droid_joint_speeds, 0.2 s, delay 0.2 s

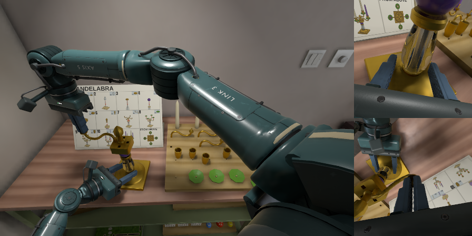R joints 98 3 -97 49 -79 91 -79, 578 -23 241, -1 0 -100, 82 57 -1, 4. L joints 27 8 -43 74 83 -39 115, 502 -107 44, 28 -90 -33, -96 -29 0, 54. Torso joints 485. Base. Head -35 37. Camera 99 -50 567, 65 -46 -61, -58 -81 0

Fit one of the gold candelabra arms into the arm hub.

[-0.01, 0.01, 0.00, 0.03, 0.00, -0.01, 0.02, 1.00, 0.00, 0.00, 0.00, 0.00, 0.00, 0.00, 0.00, 0.51, 0.000, 0.000, 0.000, 0.00, 0.00, 0.00]
